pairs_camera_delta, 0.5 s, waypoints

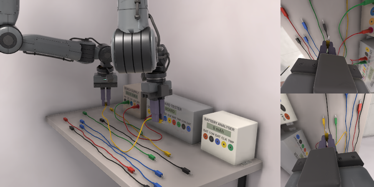R 59 81 1096, 5 98 17, -82 14 -56, 10. L -143 37 1364, -2 94 34, 99 -2 11, 10. Base. Camera 476, 1 -97 -25

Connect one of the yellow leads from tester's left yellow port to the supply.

R: position x=-36 y=-28 z=+103 rotation rx=+0.6 ry=-35.9 rz=-9.3 grip=-10 | L: position x=+30 y=-9 z=+33 rotation rx=-0.1 ry=+28.7 rz=+6.5 grip=-10 | base forward=+0 left=+0 turn_left=+0.0
